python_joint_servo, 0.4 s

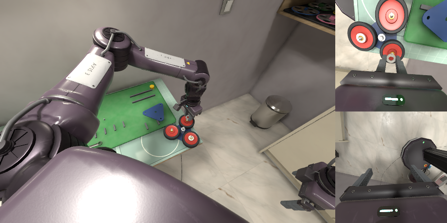R joints 128 68 -136 128 -74 4 69, 365 -291 972, 0 1 -100, -97 25 0, 110. L joints 92 28 -113 86 -68 3 119, 514 138 881, 0 0 -100, 50 87 0, 25. Torso joints 770. Base. Head 30 54. Camera 119 35 1471, 51 30 -81, 50 -87 0
right.servo_j([2.226, 1.188, -2.372, 2.232, -1.283, 0.074, 1.211])
right.gripper.move(0.110)
left.servo_j([1.610, 0.482, -1.980, 1.499, -1.180, 0.060, 2.070])
left.gripper.move(0.025)
torso.move(0.770)
base.move(0.000, 0.000, 0.000)
head.move(0.525, 0.943)

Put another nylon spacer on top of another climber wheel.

right.servo_j([2.225, 1.188, -2.372, 2.231, -1.282, 0.073, 1.210])
left.servo_j([1.598, 0.479, -1.983, 1.490, -1.171, 0.053, 2.065])
left.gripper.move(0.000)
head.move(0.523, 0.942)
